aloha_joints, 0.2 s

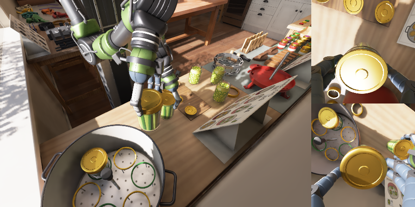R joints -14 17 112 -40 -110 -128, 541 -177 350, 0 0 -100, -52 86 0, 83, tips 0 -50 144, 12 50 146, -12 51 146. L joints -39 1 100 -30 -73 -132, 455 -13 163, 0 1 -100, 99 14 0, 76, tips 0 46 145, 12 -47 147, -12 -47 146. Torso joints 792. Base. Camera 787 -332 641, -54 41 -73, 62 79 -2
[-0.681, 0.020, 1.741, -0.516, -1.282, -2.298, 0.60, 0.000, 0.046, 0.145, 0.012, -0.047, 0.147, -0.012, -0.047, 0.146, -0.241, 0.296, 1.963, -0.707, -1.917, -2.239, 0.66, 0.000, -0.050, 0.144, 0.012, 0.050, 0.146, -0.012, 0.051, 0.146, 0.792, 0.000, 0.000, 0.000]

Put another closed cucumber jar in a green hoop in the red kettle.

[-0.738, 0.134, 1.576, -0.512, -1.228, -2.279, 0.49, 0.000, 0.013, 0.138, 0.012, -0.021, 0.143, -0.012, -0.018, 0.142, -0.117, 0.395, 1.863, -0.683, -1.890, -2.273, 0.54, 0.000, -0.016, 0.139, 0.012, 0.022, 0.143, -0.012, 0.023, 0.144, 0.793, 0.000, 0.000, 0.000]
